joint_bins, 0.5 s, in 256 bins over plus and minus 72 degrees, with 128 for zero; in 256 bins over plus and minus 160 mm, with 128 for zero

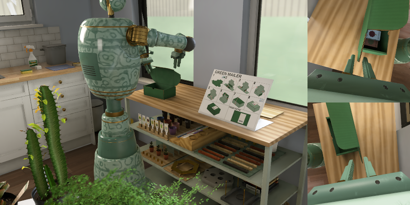R joints 78 30 -80 84 106 -89 -10, 539 -107 242, 12 26 -96, 99 -5 12, 30. L joints 63 30 -62 57 116 -90 -49, 564 189 157, -1 -48 -88, -100 4 -1, 24. Torso joints 433. Base. Camera -1194 -1477 677, 69 65 -31, 67 -74 -4

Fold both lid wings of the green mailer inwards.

116 133 141 106 148 133 92 70 128 128 128 128 128 128 128 55 128 128 128 128
